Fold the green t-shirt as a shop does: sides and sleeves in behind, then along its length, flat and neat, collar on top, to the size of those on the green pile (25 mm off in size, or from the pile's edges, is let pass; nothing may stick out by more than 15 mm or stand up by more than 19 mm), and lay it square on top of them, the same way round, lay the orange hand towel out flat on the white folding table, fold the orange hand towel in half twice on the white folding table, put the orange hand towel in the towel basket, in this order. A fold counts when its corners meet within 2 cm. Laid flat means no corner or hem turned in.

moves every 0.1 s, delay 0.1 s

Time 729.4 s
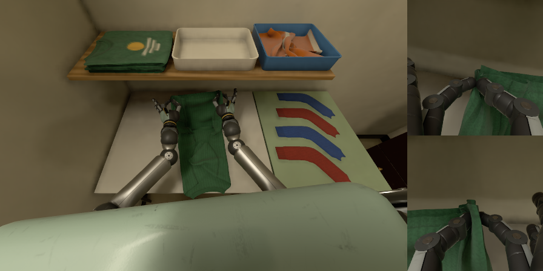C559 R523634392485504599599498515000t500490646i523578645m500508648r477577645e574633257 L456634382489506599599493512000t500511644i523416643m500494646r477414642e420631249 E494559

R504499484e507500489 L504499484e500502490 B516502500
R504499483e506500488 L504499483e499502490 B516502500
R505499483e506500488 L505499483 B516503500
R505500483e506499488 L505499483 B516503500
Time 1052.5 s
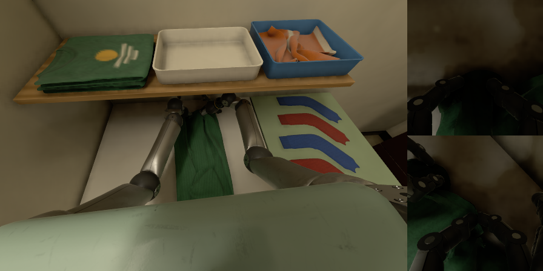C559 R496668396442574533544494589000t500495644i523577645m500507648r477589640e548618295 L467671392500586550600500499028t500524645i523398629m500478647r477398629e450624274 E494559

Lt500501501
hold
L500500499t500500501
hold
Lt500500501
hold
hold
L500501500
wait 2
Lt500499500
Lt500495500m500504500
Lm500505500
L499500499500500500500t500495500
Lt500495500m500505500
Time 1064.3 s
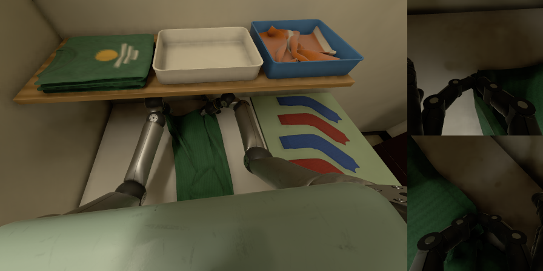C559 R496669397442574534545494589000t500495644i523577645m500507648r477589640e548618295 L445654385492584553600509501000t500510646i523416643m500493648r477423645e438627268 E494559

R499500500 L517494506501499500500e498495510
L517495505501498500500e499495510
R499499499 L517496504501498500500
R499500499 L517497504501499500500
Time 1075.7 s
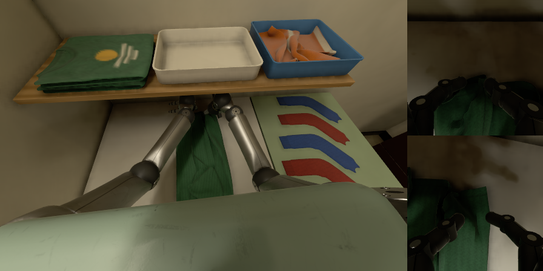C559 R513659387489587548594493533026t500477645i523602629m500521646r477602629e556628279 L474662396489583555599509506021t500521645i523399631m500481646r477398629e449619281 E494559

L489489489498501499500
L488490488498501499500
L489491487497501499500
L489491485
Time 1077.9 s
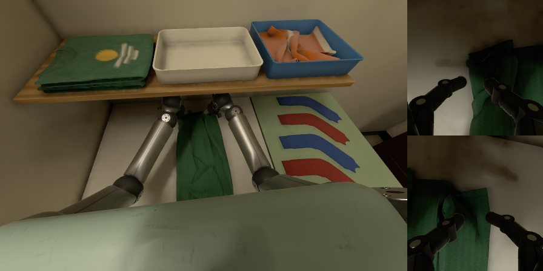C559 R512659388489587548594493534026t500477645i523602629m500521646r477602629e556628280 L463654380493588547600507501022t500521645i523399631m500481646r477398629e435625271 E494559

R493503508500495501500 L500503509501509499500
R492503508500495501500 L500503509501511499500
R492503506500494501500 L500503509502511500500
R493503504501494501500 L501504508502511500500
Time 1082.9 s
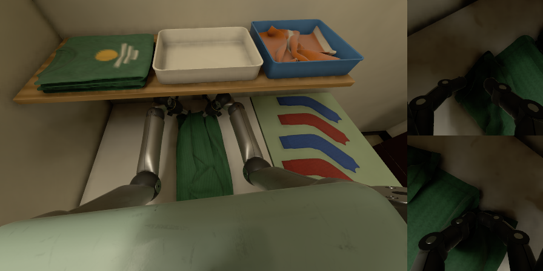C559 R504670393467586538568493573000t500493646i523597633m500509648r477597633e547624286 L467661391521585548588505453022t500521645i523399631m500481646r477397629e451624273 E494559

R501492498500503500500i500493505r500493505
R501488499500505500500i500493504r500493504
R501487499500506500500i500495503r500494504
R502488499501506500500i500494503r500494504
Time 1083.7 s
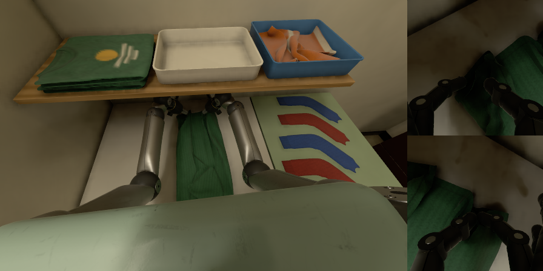C559 R505662392473586544578493563000t500493645i523583643m500509648r477582643e547625284 L467661391521585548588505453022t500521645i523399631m500481646r477398629e451624274 E494559

R505490499501507500500r500498501
R505492498501507500500i500498501r500497501
R505493498501507500500r500497501
R505494498501506500500
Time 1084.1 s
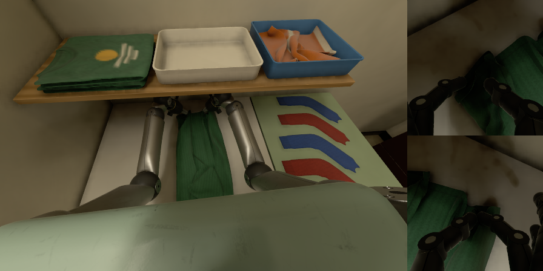C559 R507658392479585547585492552000t500494645i523579645m500509648r477580644e550626282 L467661391521585548588505453022t500521645i523399631m500481646r477398629e451624273 E494559

R505495498500505499500r500498501
R504496499500504499500
hold
R501499499500501500500
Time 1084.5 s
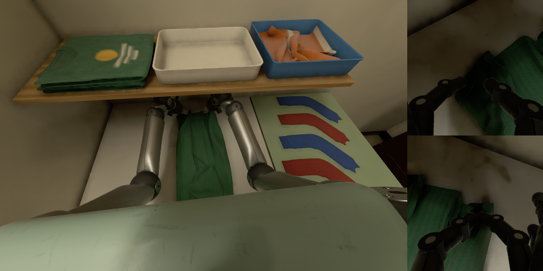C559 R509656392483585549588491547000t500494645i523578645m500509648r477578645e551626282 L467661391521585548588505453022t500521645i523399631m500481646r477397629e451624274 E494559

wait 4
Rt500533477
hold
hold
hold
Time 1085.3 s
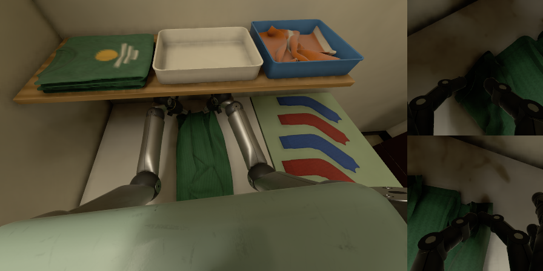C559 R510656392483585549588491546000t500496644i523578645m500510649r477578645e551626282 L467661391521585548588505453022t500521645i523399631m500481646r477397629e451624273 E494559

Rm500451459
hold
Rt500531478
hold
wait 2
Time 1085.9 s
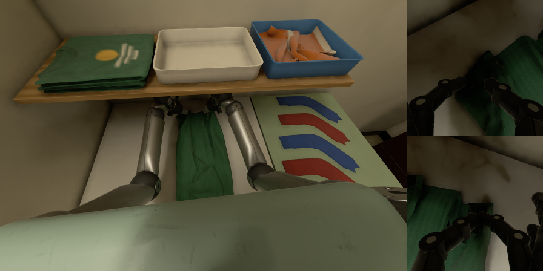C559 R509656392483585549588492546000t500496644i523578645m500510648r477578645e551626282 L467661391521585548588505453022t500521645i523399631m500481646r477397629e451624274 E494559

R500499499
Rt500530479
hold
hold
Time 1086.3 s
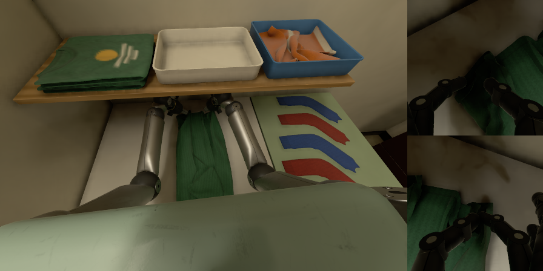C559 R509656392483585549588491546000t500497643i523578645m500510648r477578645e552626282 L467661391521585548588505453022t500521645i523399631m500481646r477397629e451624274 E494559

hold
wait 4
R503498500500502500500 L504500500501499500500t500498500i500498498m500502500
R507497500500503500500 L508500500501497501500t500497500
R509497500500503500500 L509501500501497501500t500491497i500499499m500512496r500502502
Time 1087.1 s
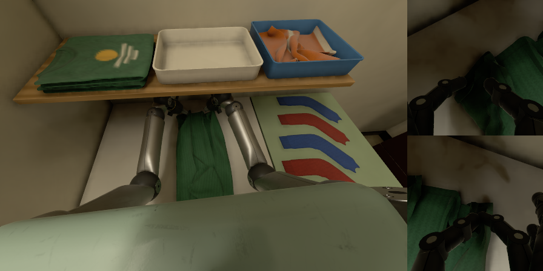C559 R510656392484585549589491544000t500497643i523578645m500510648r477578645e552626282 L468661391520585549589505454020t500520645i523400631m500482646r477398629e450624273 E494559

R510498500500504500500 L510501501501497501500t500499500i500498498m500501500r500499500
R510498501501504500500 L511501501500497501500t500499500m500501500
R510498501501504500500 L511500501500497500500t500490497i500499499m500513495r500502501
R510499500500504500500 L512501501501497500500t500500501i500497497m500499501r500500499
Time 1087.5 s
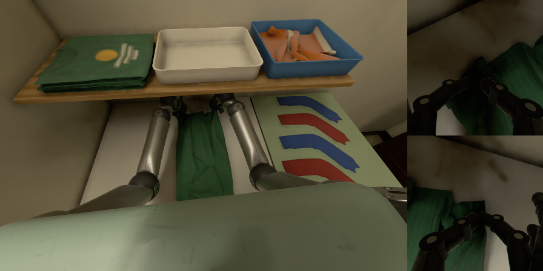C559 R514656393486585550591491540000t500497643i523578645m500510648r477578645e554627282 L472662392517585550591507458012t500516644i523400632m500486645r477398629e449624273 E494559

R510500500499504500500 L513502501501497501500t500496499i500497497m500505499r500500499
R511501500499504500500 L513502501501497501500t500504502m500493504r500498498
R511502501500504500500 L514501501i500497498m500496502r500498498
R512504501500504500500 L515501501500499500500r500495496
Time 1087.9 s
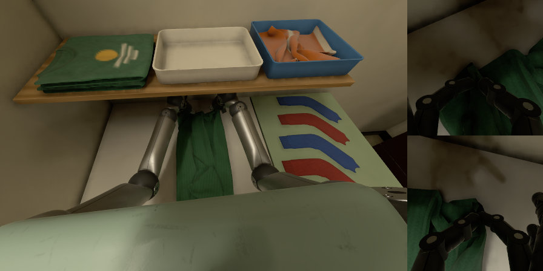C559 R519656393489586550593492535000t500497643i523578645m500510648r477578645e555627282 L477663392514584552592508462005t500513644i523401632m500490645r477402633e449623274 E494559

R512506500499503499500 L514502501500498499500i500496496
R511506500499503499500e508499503 L513503500i500498498m500499500
R509505500500503500500e508499502 L511503500500499500500
R508505500 L509504500
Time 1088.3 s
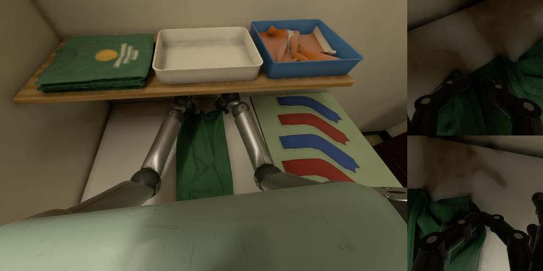C559 R524659394492586550595491530000t500498643i523578645m500510648r477578645e559627282 L484664393514584552593507464011t500516645i523398629m500487647r477399631e451622276 E494559

R508506499500501500500 L506505500
R507506499500501500500 L505507499
R506506499500502500500 L504507500
R506506499 L503509499
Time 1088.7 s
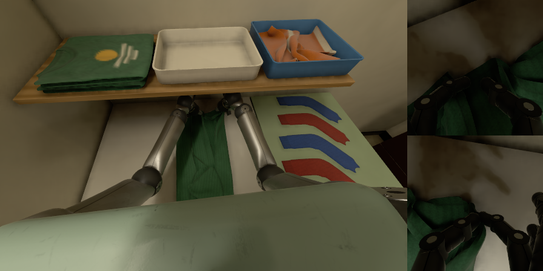C559 R527661394493586550596492528000t500498643i523578645m500510648r477578645e560627281 L486667394513584552593507465011t500516645i523398629m500486647r477398630e452621277 E494559

R505506499500501500500 L502509499
R503503500500501500500 L501506499
hold
hold
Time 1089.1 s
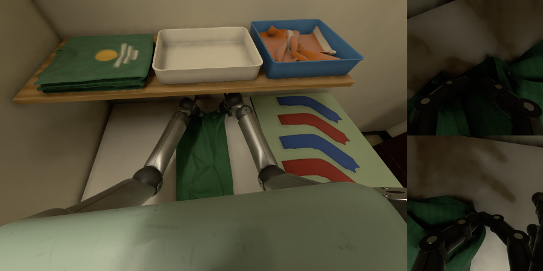C559 R529664394494586550596492526000t500498643i523578645m500510648r477578645e561627280 L487671394513585552593507465011t500516645i523398629m500486647r477398630e452621277 E494559

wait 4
L500500499
hold
L500500500
hold
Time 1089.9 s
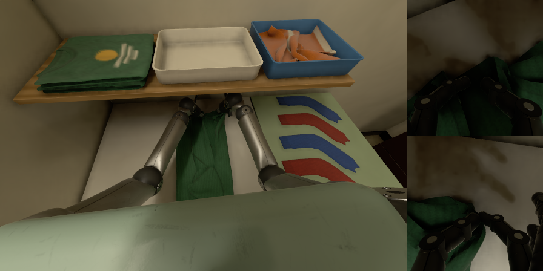C559 R529664394494586550596492526000t500498643i523578645m500510648r477578645e561627281 L488671394513584552593507465011t500516645i523398629m500486647r477398630e452621277 E494559

hold
hold
L500500499
hold
L499500500
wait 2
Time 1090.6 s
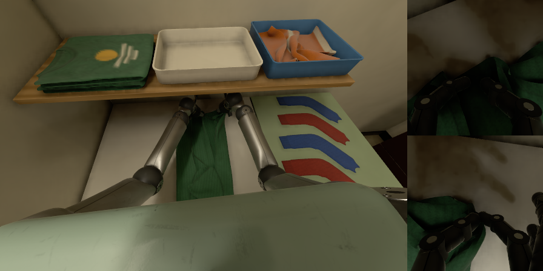C559 R529664394494586550596492526000t500498643i523578645m500510648r477578645e561627281 L487671394513584552593507465011t500515645i523398629m500486647r477398630e452621278 E494559

L500500499
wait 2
R502501500 Lt500501500
R505503501
R506504501
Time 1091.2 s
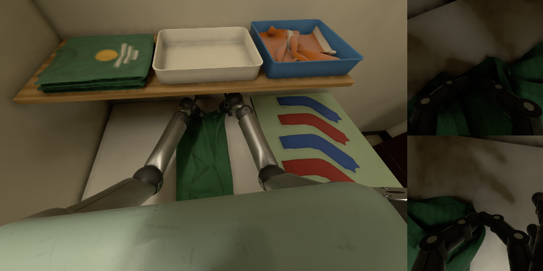C559 R530665395494586550596492526000t500498643i523578645m500510648r477578645e561627281 L488671394513584552593507465011t500515645i523398629m500486647r477398630e453621278 E494559

R506505501500500499500
R506506502
R506505502
R504505501 L499500499
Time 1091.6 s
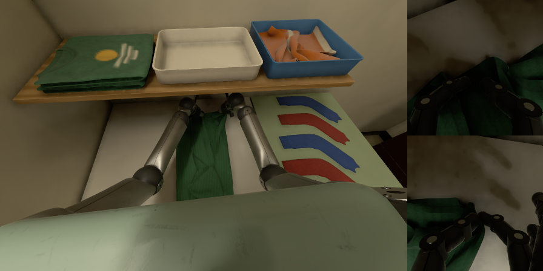C559 R533667396494586550596491526000t500498643i523578645m500510648r477578645e562627281 L488671394513584552593507465011t500515645i523398629m500486647r477398630e452621278 E494559

R503505501
R502503500
hold
hold
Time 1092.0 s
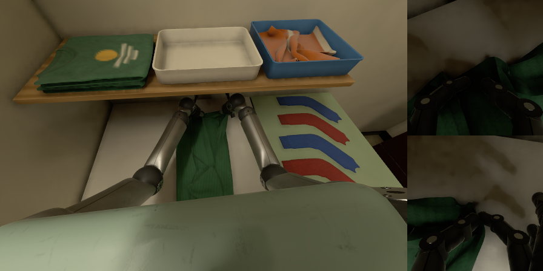C559 R534669396494586550596491526000t500498643i523578645m500510648r477578645e563627281 L487671394513584552593507465011t500516645i523398629m500486647r477398630e452621277 E494559

Lt500502501
Rt500529480m500451460
Rt500519488i500506497m500461473r500506497
R500499500t500499498i500517490m500486491r500514492
R500499500500500501500t500484501i500518489m500506497r500518490
Rt500481502m500509498r500517489
R500499499t500480502i500512491m500510498r500513490
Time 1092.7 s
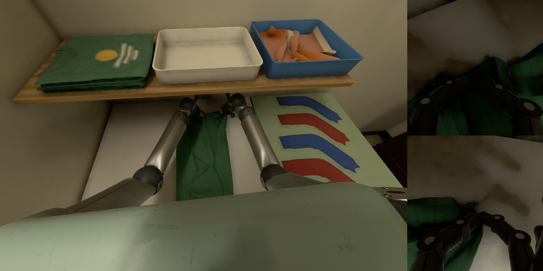C559 R534669396494586550596492526002t500491643i523593637m500511646r477592637e562627281 L487671394513584552593507465012t500516645i523398629m500486647r477398630e452621277 E494559

R501499499t500489501m500508500r500508493
R501499499499500501500t500497500m500503500
Rm500500501 Lt500501501
R500499500
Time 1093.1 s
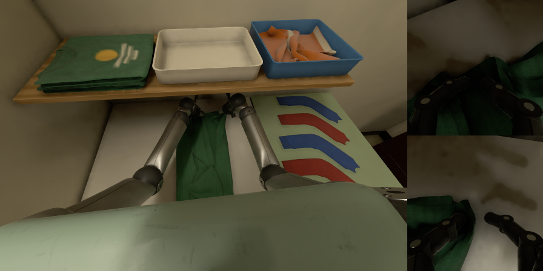C559 R535669396493587550596493526025t500478645i523602630m500520646r477602629e561627281 L487671394513584552593507465012t500516645i523398629m500486647r477398630e452621277 E494559

hold
Rt500501500
hold
Lt500501500
hold
R499498499t500498500m500502500
R500494499t500497500m500503500
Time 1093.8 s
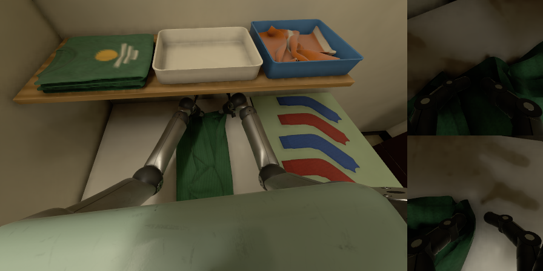C559 R535669397493587550596493526022t500479645i523602630m500519647r477602629e561627281 L487671394513584552593507465011t500516645i523398629m500486647r477398630e452621277 E494559

R500490499
R500488499
R499488499
R499489499
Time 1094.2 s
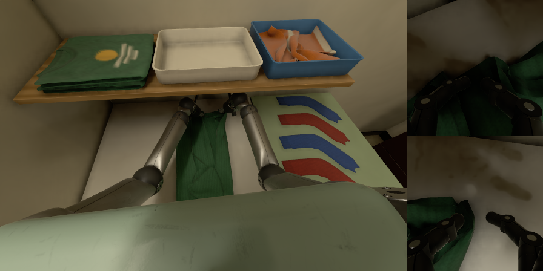C559 R535665397493587550596493526028t500476645i523602630m500522647r477602629e561627281 L487671394513584552593507465011t500516645i523398629m500486647r477398630e452621277 E494559

R499490498500501500500
R499490496500503500500
R498490493499505500500
R497492490499505500500
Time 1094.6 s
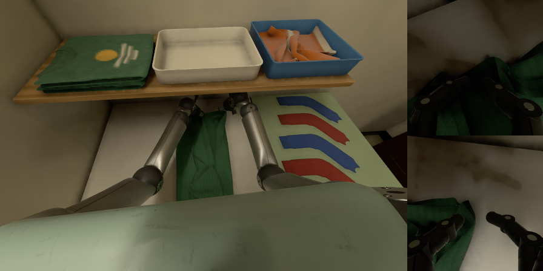C559 R535661395495587549597493522028t500476645i523602630m500522647r477602629e560627281 L487671394513584552593507465011t500516645i523398629m500486647r477398630e452621277 E494559

R496492489499504501500 Lt500502501
R496494487499504501500
R496494487499504500500
R496496487499504500500
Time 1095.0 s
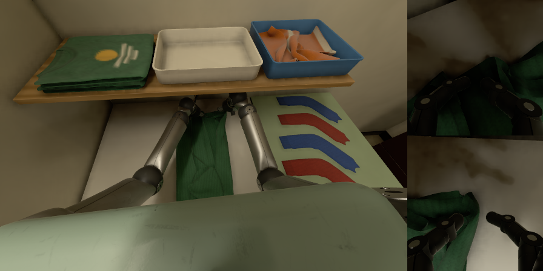C559 R533659391496587549598495517028t500476645i523602630m500522647r477603629e560628279 L487671394513584552593507465012t500516645i523398629m500486647r477398630e452621278 E494559

R497497488499503500500
R498498492499502500500
Lt500501500
hold
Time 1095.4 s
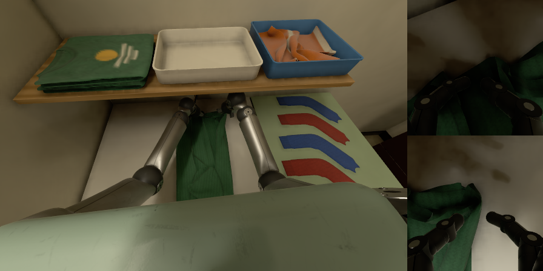C559 R533658387498588547599495513028t500476645i523602630m500522647r477603629e561629277 L487671394513584552593507465012t500516645i523398629m500486647r477398630e452621278 E494559

hold
R499499499
R499499499500499500500t500501500m500499500
R498499500500496500500t500503499m500495498r500499501
R498500500501492500500t500501500m500499500r500501500
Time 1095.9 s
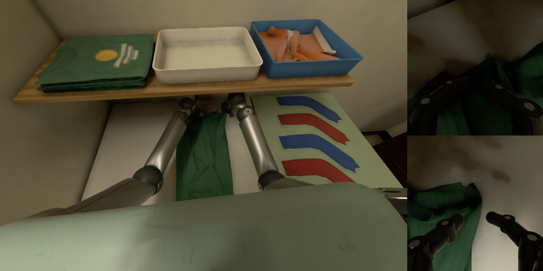C559 R532658387497588547599495516027t500477645i523602630m500521646r477602629e560629276 L487671394513584552593507465012t500516645i523398629m500486647r477398630e452621278 E494559

R498500501501489500500
R498500501501488500500 L500500499t500501501
R497500501501488500500r500499501
R497501501501488500500r500501499
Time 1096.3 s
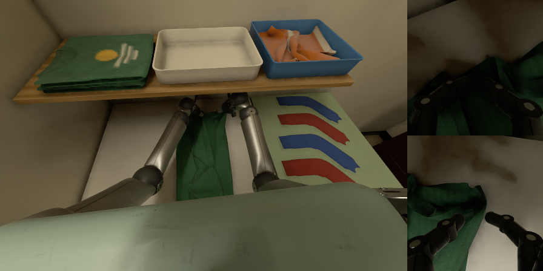C559 R531658388490587547595495530026t500477645i523602630m500521647r477602630e555630275 L488671394513584552593507465011t500516645i523398629m500486647r477398630e452621278 E494559

R497501501501487500500r500501499e486497506
R497501501500486501500
R497501502501485501500
R497501502501485500500
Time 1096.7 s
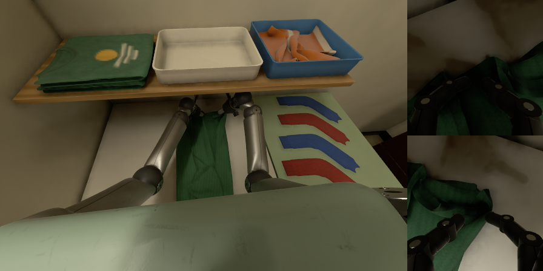C559 R530659389479587545586495551026t500477645i523602630m500521647r477601630e547628277 L488671394513584552593507465011t500515645i523398629m500486647r477398630e452621278 E494559

R498501501501485500500
R498501501500485501500
R498502501500485501500
R497502501500485501500
